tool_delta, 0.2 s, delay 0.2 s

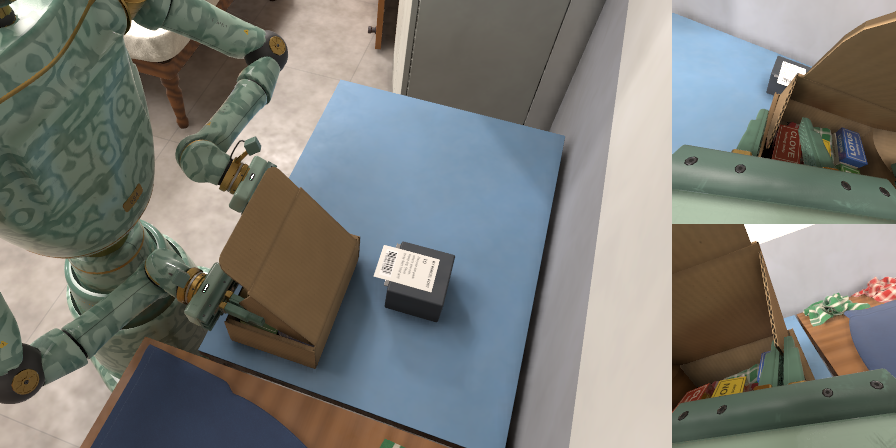R -135 954 452, 91 1 -42, -42 7 -90, 3. L -73 916 660, 87 40 -28, -27 -9 -96, 40. Base. Camera 1063, 0 83 56, 100 0 0

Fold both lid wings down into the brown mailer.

R499500500500500499502 L499500496500500500517 B500500500
